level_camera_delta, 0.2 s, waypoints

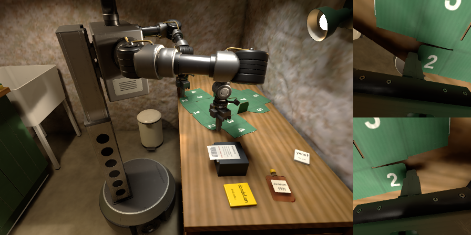R 199 575 743, 3 100 -6, 43 -7 -90, 0. L 25 575 1107, -3 100 6, 43 7 -90, 0. Base. Camera 598, -1 56 83, 100 2 0

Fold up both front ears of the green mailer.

R496480509499500499500 L504480490501500501500 B500500500
